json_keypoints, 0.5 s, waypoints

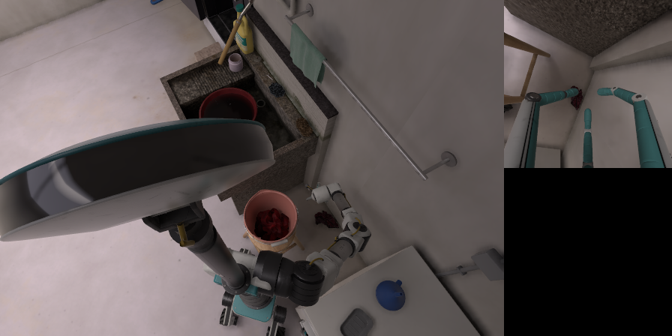R 614 -221 488, 34 3 -94, 57 -80 18, 45, tips 0 -29 200, 25 14 199, -25 14 200. Base. Camera -53 -151 2230, 39 19 -90, 27 -96 -9
{"arm": {"points": [573.5, -224.3, 601.1, 596.0, -194.8, 482.5, 632.9, -246.9, 494.3], "thumb": [0.0, -29.3, 199.9], "index": [25.1, 14.1, 199.4], "middle": [-24.9, 14.1, 199.6]}, "base": [0.0, 0.0, 0.000]}

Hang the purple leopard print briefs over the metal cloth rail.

{"arm": {"points": [570.8, -224.5, 462.9, 591.7, -194.8, 344.0, 628.9, -247.2, 355.3], "thumb": [0.0, -29.1, 200.2], "index": [25.1, 14.3, 199.2], "middle": [-25.0, 14.0, 199.5]}, "base": [0.0, -0.3, 0.000]}
